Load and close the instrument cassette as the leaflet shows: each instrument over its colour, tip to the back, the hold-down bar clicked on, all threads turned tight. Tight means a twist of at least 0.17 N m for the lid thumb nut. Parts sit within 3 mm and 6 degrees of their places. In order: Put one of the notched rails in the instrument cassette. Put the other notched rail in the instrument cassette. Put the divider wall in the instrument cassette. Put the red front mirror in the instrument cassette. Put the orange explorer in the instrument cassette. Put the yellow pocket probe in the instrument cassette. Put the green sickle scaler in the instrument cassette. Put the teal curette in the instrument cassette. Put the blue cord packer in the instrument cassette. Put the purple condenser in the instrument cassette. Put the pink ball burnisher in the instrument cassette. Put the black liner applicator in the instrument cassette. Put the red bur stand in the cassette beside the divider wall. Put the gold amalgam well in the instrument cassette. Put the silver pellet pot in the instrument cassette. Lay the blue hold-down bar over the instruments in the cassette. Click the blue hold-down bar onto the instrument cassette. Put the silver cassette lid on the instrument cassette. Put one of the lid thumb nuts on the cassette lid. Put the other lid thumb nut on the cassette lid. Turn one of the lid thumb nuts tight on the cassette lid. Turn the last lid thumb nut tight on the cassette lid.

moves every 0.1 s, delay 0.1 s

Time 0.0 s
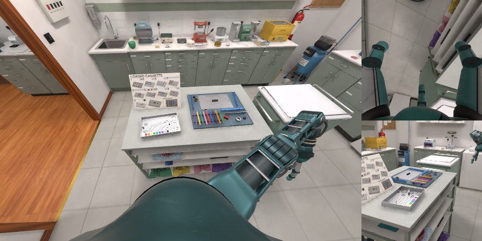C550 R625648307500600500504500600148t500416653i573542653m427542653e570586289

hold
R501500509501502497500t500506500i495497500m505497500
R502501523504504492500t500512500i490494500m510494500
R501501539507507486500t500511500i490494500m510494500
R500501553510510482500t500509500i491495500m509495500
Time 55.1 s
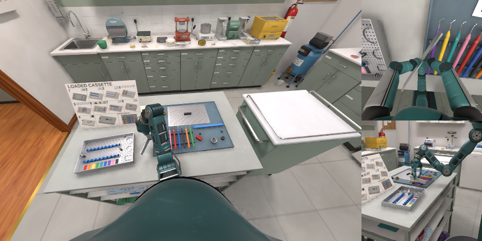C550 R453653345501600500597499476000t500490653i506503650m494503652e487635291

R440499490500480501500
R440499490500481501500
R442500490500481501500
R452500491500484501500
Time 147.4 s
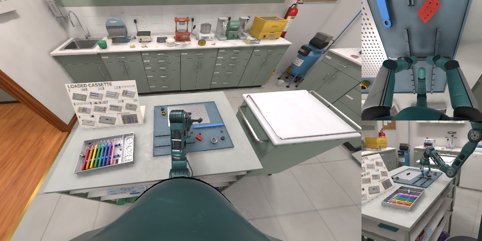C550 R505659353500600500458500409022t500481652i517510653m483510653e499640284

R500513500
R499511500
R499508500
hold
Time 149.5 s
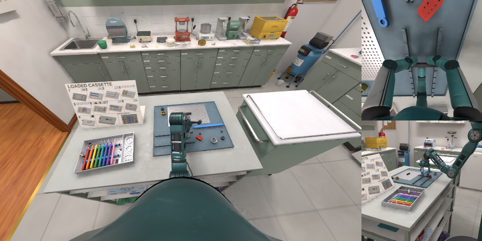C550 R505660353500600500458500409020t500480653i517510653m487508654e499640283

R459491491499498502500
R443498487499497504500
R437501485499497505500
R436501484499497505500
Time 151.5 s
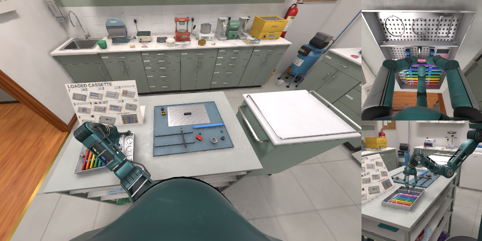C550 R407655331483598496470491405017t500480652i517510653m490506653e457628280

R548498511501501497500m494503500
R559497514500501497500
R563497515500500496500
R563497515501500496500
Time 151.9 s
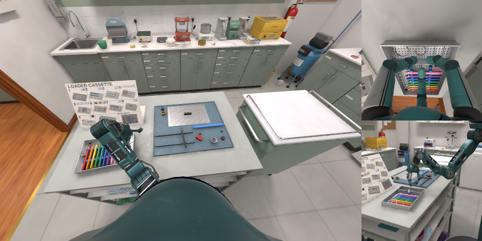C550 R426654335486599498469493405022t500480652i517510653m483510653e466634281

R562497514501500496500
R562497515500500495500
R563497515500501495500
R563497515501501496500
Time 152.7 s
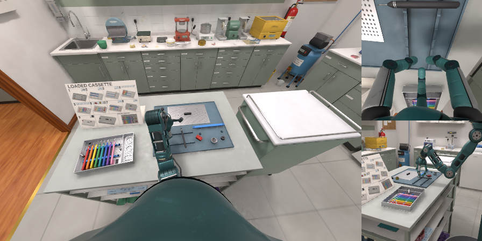C550 R484652349498600500468499405022t500480652i517510653m483510653e492639285

R520498505
R506499501500501499500
hold
hold
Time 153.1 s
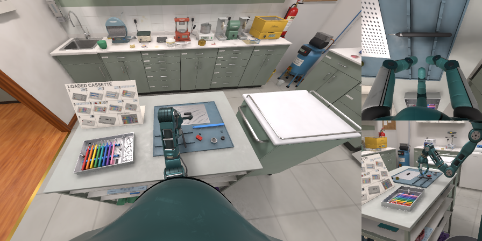C550 R492651350499600500467500405022t500480652i517510653m483510653e494638286

R514505503
R528510505
R534512506
R532511505
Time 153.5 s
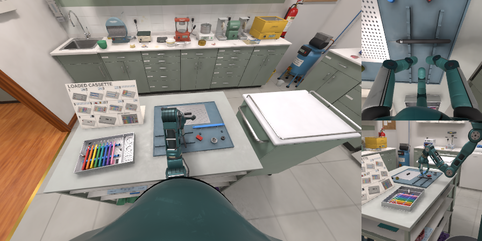C550 R499654352500600499467499406022t500481652i517510653m483510653e499639285

R519507503
hold
R500500500
hold
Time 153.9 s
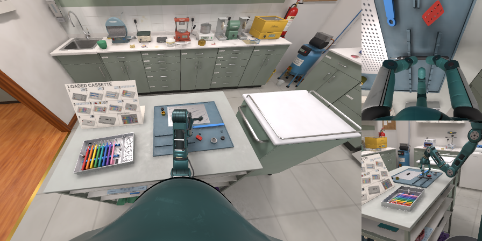C550 R506656353500600500467500406022t500480652i517510653m483510653e501640285

R500501500
R500508501501500500500
R500515501
R500517500501500500500
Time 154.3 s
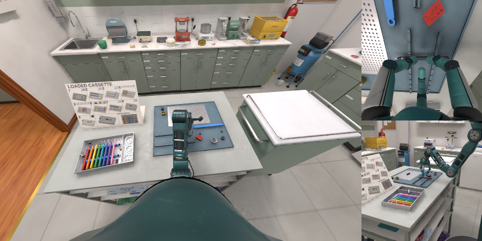C550 R506658353500600500467500406022t500480652i517510653m483510653e501640284

R500514500
R499512500
R498509500
R499505500
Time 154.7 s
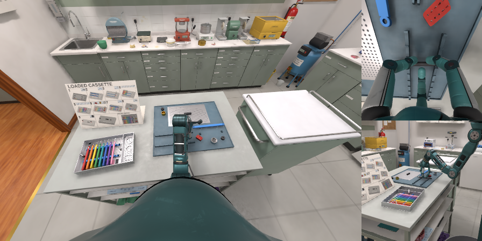C550 R506664353500600501467501406022t500480652i517510653m483510653e501642280

R500502500
hold
hold
Rm503498500
hold
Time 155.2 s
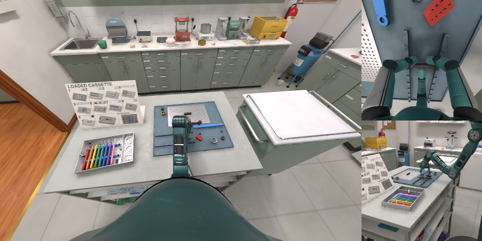C550 R506666353500600501467501406022t500480652i517510653m483510653e501642279

hold
Rm503498500
hold
hold
Rm503498500
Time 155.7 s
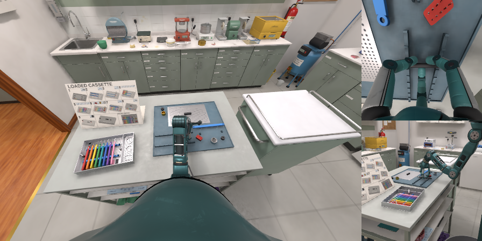C550 R506665353500600501467501406020t500480653i517510653m486508653e501642279

hold
hold
R500490500
R500480500
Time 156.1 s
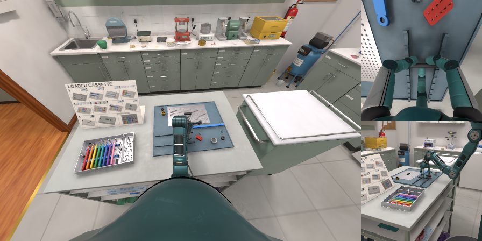C550 R506664353500600501467501406020t500480653i517510653m487508654e501642280

R500476500
R500478500
R500487500
hold
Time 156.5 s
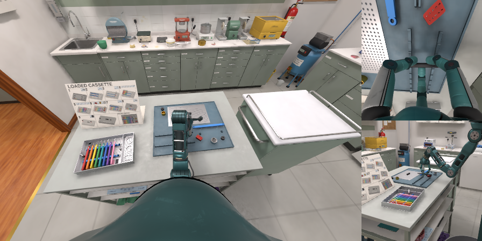C550 R506656353500600502467501406020t500480653i517510653m487508654e500640284

hold
R485499497
R468499492500500501500
R453499488499500502500
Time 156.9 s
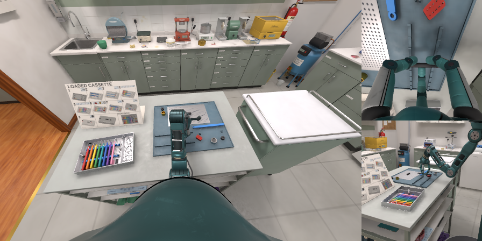C550 R501655352499600501467501406020t500480653i517510653m487508654e499640284

R442500486499500503500
R437500486499499504500
R437501486499499505500
R437500486499500505500
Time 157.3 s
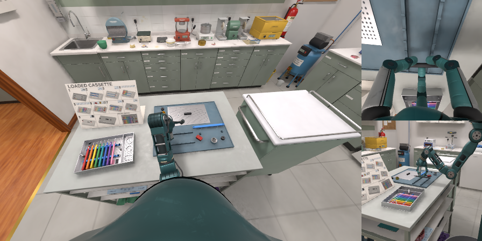C550 R476655346495600500468499405020t500480653i517510653m487508654e490640282

R437500486498500505500
R437500485498499504500
R437500485499499504500
R438500485
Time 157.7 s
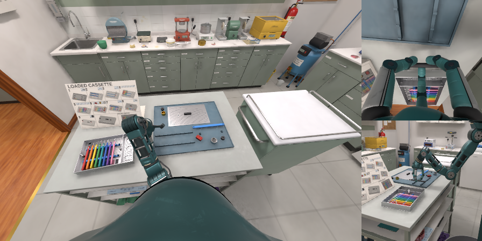C550 R448655340489599498469495405020t500480653i517510653m487508654e479638281

R438499485499500503500
R438500485499499503500
R440501486499499503500
R449500489
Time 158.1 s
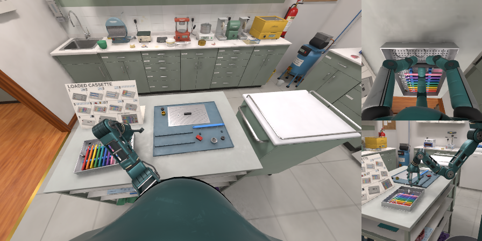C550 R421655334485599497470493405020t500480653i517510653m487508654e466633280

R462500492500500502500
R480500495500500502500
hold
hold
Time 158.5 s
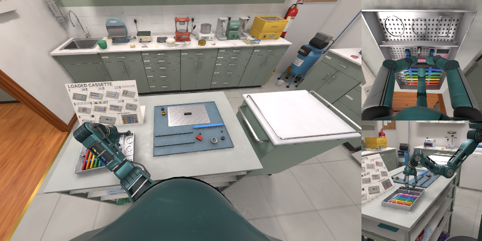C550 R407656331483599497470492405020t500480653i517510653m487508654e457629280

hold
hold
hold
R500507501
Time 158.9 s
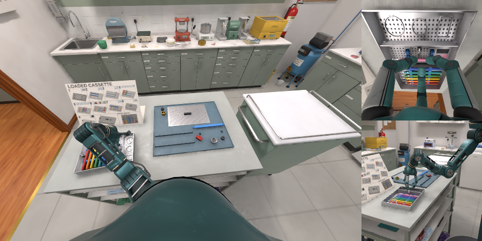C550 R407656331483598497470492405020t500480653i517510653m487508654e457629280

R499514501
R499517500
R499516500
R500513500
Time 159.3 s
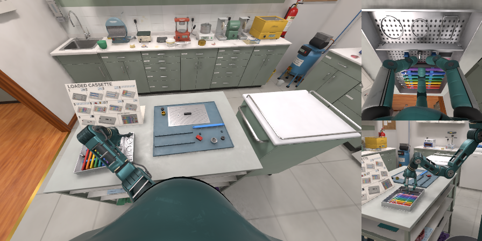C550 R407661331483598497470491405020t500480653i517510653m487508654e458630279

R500510500500500501500
hold
hold
hold
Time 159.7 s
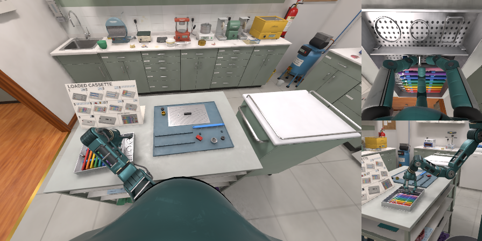C550 R406665331482598496470491405020t500480653i517510653m487508654e459631278

Rm502499499
Rm501500500
R501501500t500499500i501500500m499500500
Rt500498500i501501500m499501500
Rt500497500i502501500m498501500
Rt500497500i503502500m497502500
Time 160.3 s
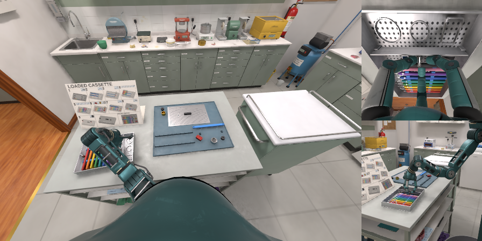C550 R407665331482598497470491405021t500479653i517510653m486508654e459631278

Rt500497500i503502500m496502500
Rm495503500
Rt500501500
Rm495503501
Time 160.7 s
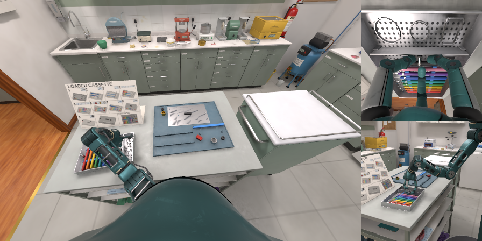C550 R407665331482598497470491405027t500476653i520511653m485509653e459631278

R500500500
Ri502501500m495503502
R501500500
hold
R501498500m496502502
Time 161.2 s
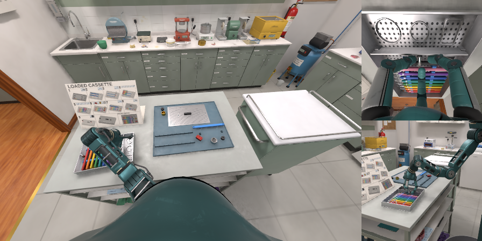C550 R407665331482598497470491405028t500478653i521512652m483510653e459631278

R500490500
R500483500
R500487500i499499500m499501499
R500495500i498499500m500500498
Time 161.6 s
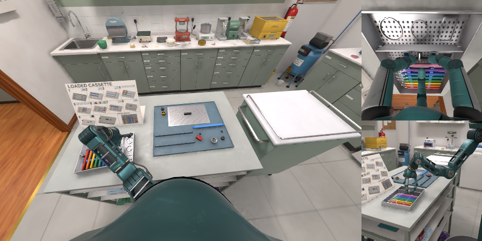C550 R407660331482598497470491405031t500478653i522512653m479512655e459630279

Rm501499498
hold
Rt500503500i497498500m503498501
Rm503498501
Rt500502500
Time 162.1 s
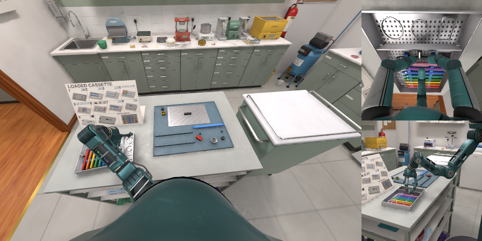C550 R407660331482598497470491405027t500479653i519511653m481511654e458630279

Rm503498500
hold
Rm503498500
Rm503498500
Rm504498500
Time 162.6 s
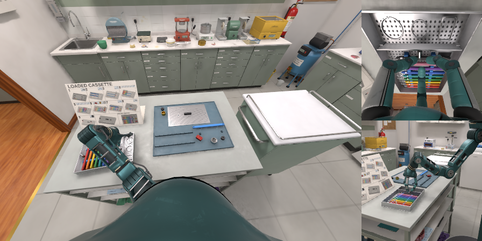C550 R407660331482598497470491405021t500480653i517510653m485509654e458630279

Rm504498499
Rm505497499
hold
Rm502499499
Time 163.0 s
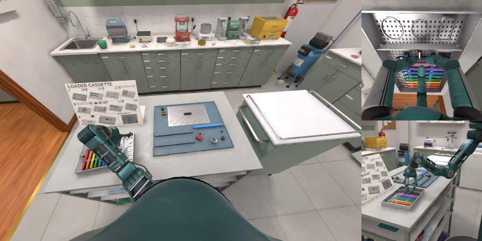C550 R407660331482598497470491405018t500480653i517510653m490506653e458630279

hold
R500500500500500499500
R498502500501500494500
R496504500502500489500
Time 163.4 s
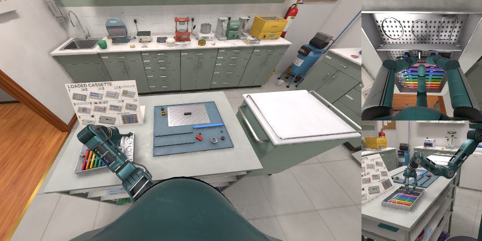C550 R407660331484599497470492405017t500480653i517510653m491505652e458630279

R495507499503500488500
R496509499503501490500
R498509500
R500507500500500499500
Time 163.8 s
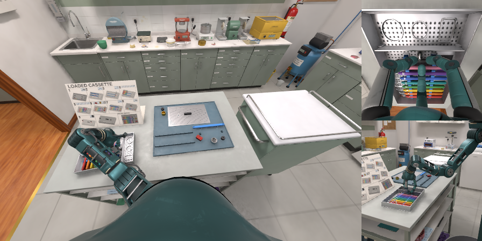C550 R406663331500600500468500405017t500480653i517510653m491505652e453626279

hold
hold
hold
R500501499
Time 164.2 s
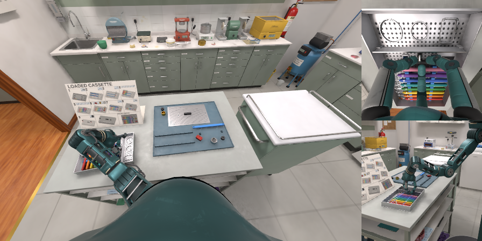C550 R406664331500600500469500405017t500480653i517510653m491505652e452626278

hold
R501501498
R501499497m501500500
R500497498
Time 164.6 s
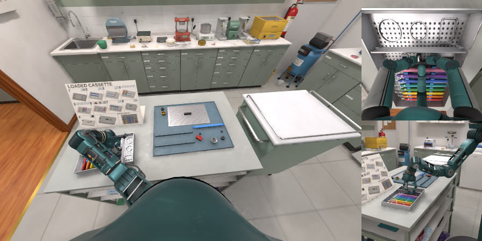C550 R406665330500600500469500405017t500480653i517510653m491505653e453626278

R500493499
R500487500i501501500
R500484500
R500489500
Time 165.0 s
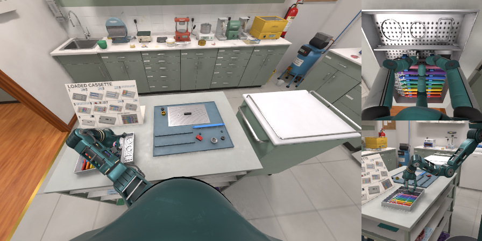C550 R406660330499600500469500405016t500480653i517510652m491505652e452626278

hold
hold
hold
R474505500
R453509499
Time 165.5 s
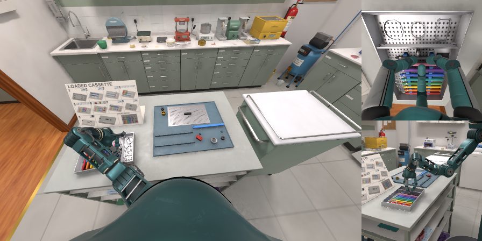C550 R406659330500600500469500405017t500480653i518510652m491505652e451625279

R464510499
R487510499
R499508500
R502506500i499500500
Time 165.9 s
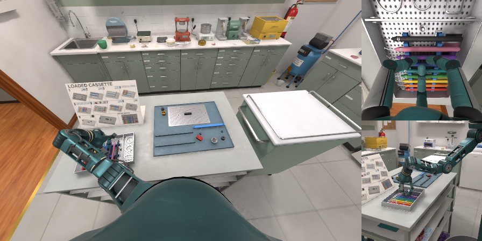C550 R393663330500600500468500405016t500480652i518510652m492505652e444617280

R501506500
Ri500500501
R500506499t500498501i500500502
Ri501500502
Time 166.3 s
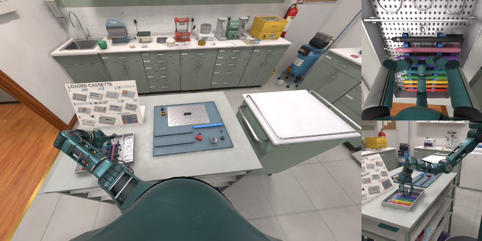C550 R392663330499600500469500405015t500481652i517510652m492505652e442617280

R501506498t500497502
Ri503502503
R500507498
R501507497t500499500i503502500
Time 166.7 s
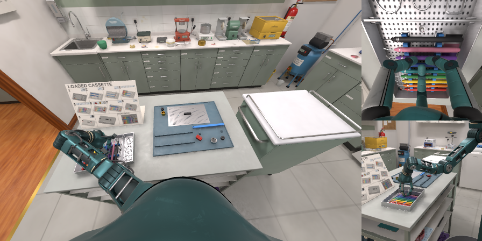C550 R392663330499600501469500405015t500481653i515509653m492505652e443617280

Ri505503500
Rt500500498i506503499
Rt500500499i507504500
Ri507504502
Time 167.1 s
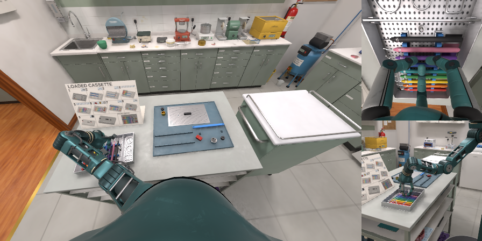C550 R392663329499600501469501405016t500481652i517510651m492505652e443618279

R501504499t500500501i505503503m499501500
R500500499
R501496500t500500502i494497501
R502492501i494497501
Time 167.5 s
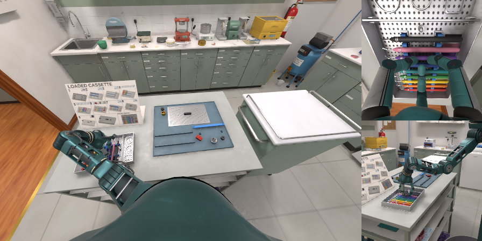C550 R393663329500600500469500405018t500480652i520511652m491505652e443617279

R505490502
R512493504i499500500
R521497506
R526500507t500500499i502501499
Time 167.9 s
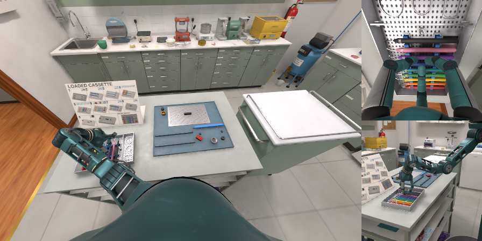C550 R395660330500600500469500405015t500480653i515509653m491505652e445618280

R526502507
R517505504i501501500
R506507501
R500508500
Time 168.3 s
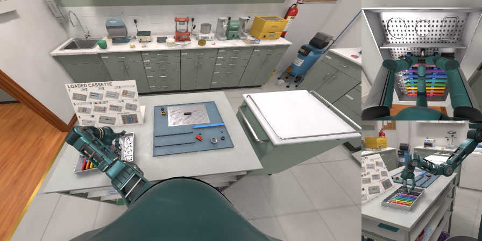C550 R405661332499600500469500405016t500481652i516509652m491505652e451624280

R499508500
R500506500
R500504500
hold
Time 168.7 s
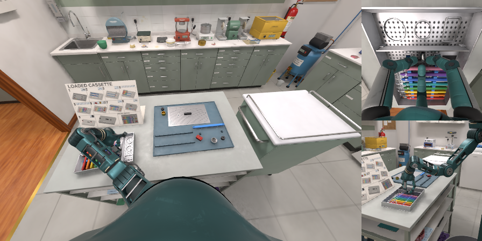C550 R405664333500600500469500405016t500481652i517510653m491505652e452625279

R500501499
hold
R500500498
R500500498
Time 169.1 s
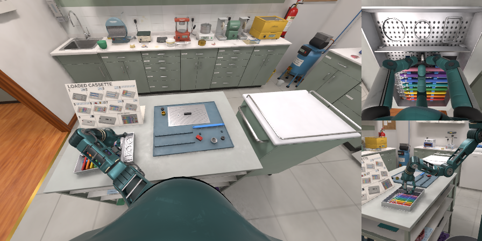C550 R405665332500600500469500405017t500481652i517510653m491505652e452625279

R501500498
R501500498
R500500498
hold
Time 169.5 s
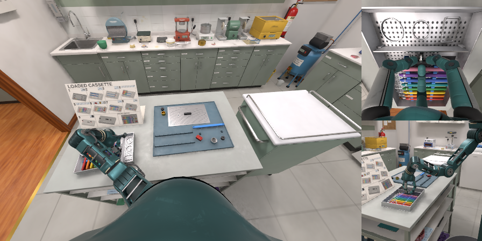C550 R405665332500600500469500405017t500481652i517510653m491505652e452626279

hold
R501500500
Ri500500499
R502500500
hold
R502500501i500500501
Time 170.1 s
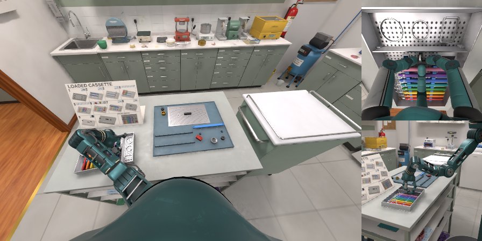C550 R406665331500600500469500405016t500481652i517510652m491505652e452626279

hold
Rm501499500
hold
R500499500m503499500
R500497500m503498500
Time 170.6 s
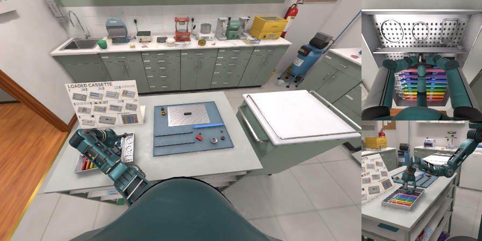C550 R406665332500600500469500405017t500481652i517510653m491505653e453626279

R500489500
R500482500
R500487500m500500499
Rm498501500
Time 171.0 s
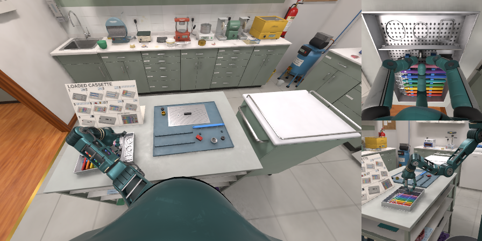C550 R406659331499600500469500405014t500481652i517510653m493504652e451625279

R500499500
hold
Rt500489500i494497500m501500500
hold
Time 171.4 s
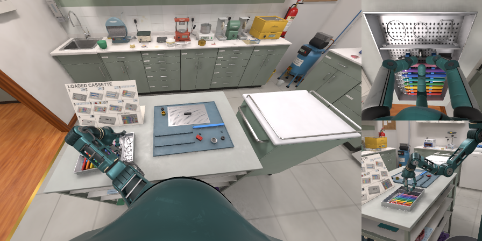C550 R406659331500600500469500405017t500479652i516509653m492505653e451625279

Rt500488500i494497500
Rt500489500i494496499
hold
hold
